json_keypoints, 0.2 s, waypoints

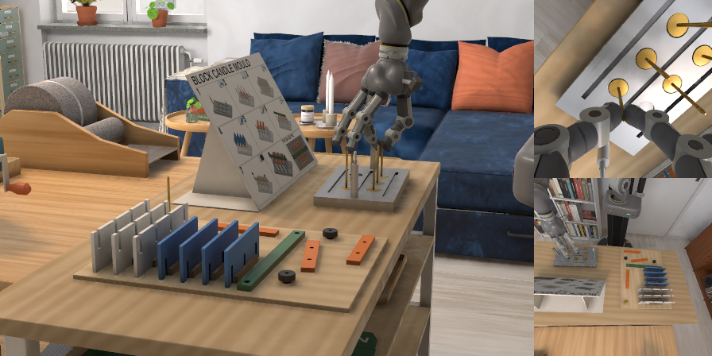R 501 -267 881, 7 6 -100, 65 75 9, 0, tips 0 -12 175, 30 94 176, 0 10 178, -30 97 176. Camera -26 1428 1264, 41 -87 -26, -90 -43 -1
{"arm": {"points": [492.6, -274.0, 1000.7, 494.8, -274.2, 880.3, 507.9, -259.1, 882.2], "thumb": [0.0, -12.0, 175.5], "index": [30.3, 94.4, 175.8], "middle": [0.0, 10.0, 177.6], "ring": [-30.3, 97.1, 175.7]}}

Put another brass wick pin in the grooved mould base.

{"arm": {"points": [492.5, -273.9, 1000.7, 493.6, -275.6, 880.1, 509.1, -257.7, 882.3], "thumb": [0.0, -15.4, 175.7], "index": [30.3, 94.5, 175.7], "middle": [0.0, 13.4, 178.0], "ring": [-30.3, 96.7, 175.9]}}
